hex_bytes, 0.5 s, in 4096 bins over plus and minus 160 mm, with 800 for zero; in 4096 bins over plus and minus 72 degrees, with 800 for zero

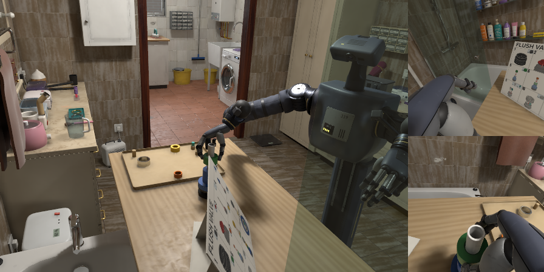R 48 562 1085, -5 88 -47, -99 0 11, 49, tips 16 14 124, 24 78 125, 6 78 125, -10 42 56, -22 41 51. L 427 436 678, -48 88 -3, 37 23 90, 96, tips 15 13 123, 24 -105 124, 6 -106 125, -10 -40 66, -21 -39 59. Base. Camera 727, 2 40 92, 100 -4 0

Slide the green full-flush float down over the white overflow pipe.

754804945800800800A267EC70D83380E88281680387481A800800800800800800800800800800800800000800800800800800800800800800800800800800800800800800800
